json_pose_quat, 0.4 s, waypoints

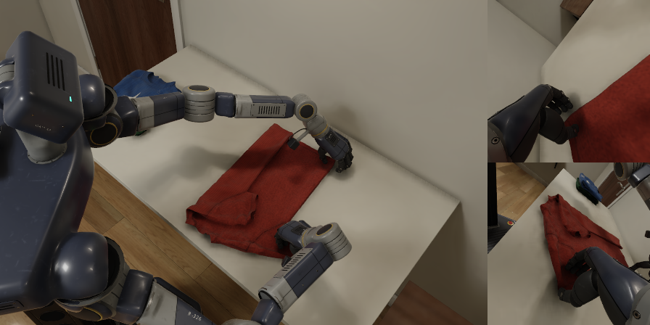R 512 -46 815, 0 1 -100, -37 93 1, 39, tips 15 20 124, 21 73 125, 4 74 125, -13 75 122, -28 76 109. L 732 222 816, 16 14 -98, -67 74 0, 34, tips 15 -22 124, 21 -71 125, 4 -71 125, -12 -72 122, -28 -73 110. Base. Camera 269 -593 1897, 14 63 -77, 98 -21 0
{"right": {"position": [0.512, -0.046, 0.815], "rotation": [0.001, -0.191, 0.982, 0.003], "gripper": 0.039, "thumb": [0.015, 0.020, 0.124], "index": [0.021, 0.073, 0.125], "middle": [0.004, 0.074, 0.125], "ring": [-0.013, 0.075, 0.122], "little": [-0.028, 0.076, 0.109]}, "left": {"position": [0.732, 0.222, 0.816], "rotation": [0.099, -0.357, 0.928, 0.036], "gripper": 0.034, "thumb": [0.015, -0.022, 0.124], "index": [0.021, -0.071, 0.125], "middle": [0.004, -0.071, 0.125], "ring": [-0.012, -0.072, 0.122], "little": [-0.028, -0.073, 0.110]}, "base": [0.000, 0.000, 0.000]}

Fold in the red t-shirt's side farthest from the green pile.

{"right": {"position": [0.512, -0.045, 0.812], "rotation": [0.000, -0.191, 0.982, 0.001], "gripper": 0.028, "thumb": [0.015, 0.025, 0.124], "index": [0.021, 0.068, 0.125], "middle": [0.004, 0.068, 0.125], "ring": [-0.013, 0.067, 0.122], "little": [-0.028, 0.069, 0.109]}, "left": {"position": [0.730, 0.225, 0.813], "rotation": [0.097, -0.356, 0.929, 0.039], "gripper": 0.025, "thumb": [0.015, -0.026, 0.124], "index": [0.021, -0.066, 0.125], "middle": [0.004, -0.066, 0.125], "ring": [-0.012, -0.065, 0.122], "little": [-0.028, -0.067, 0.110]}}
